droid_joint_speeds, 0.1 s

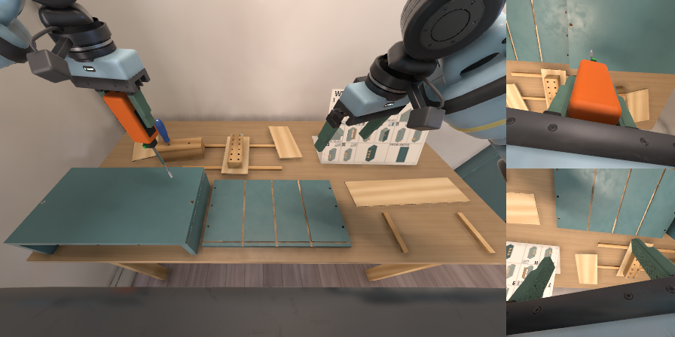R joints 106 40 -53 113 88 -115 48, 468 -196 327, 16 6 -99, -35 94 1, 110. L joints 133 46 -83 100 104 -105 47, 488 242 361, 4 0 -100, 17 99 0, 42. Torso joints 421. Base. Head 0 50. Camera 183 0 565, 64 0 -77, 0 -100 0

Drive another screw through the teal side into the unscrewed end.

[0.03, -0.01, 0.01, 0.00, 0.01, -0.02, 0.01, 0.00, 0.18, -0.09, -0.08, 0.50, 0.28, 0.17, 0.21, 0.71, -0.007, 0.000, 0.000, 0.00, 0.00, 0.00]
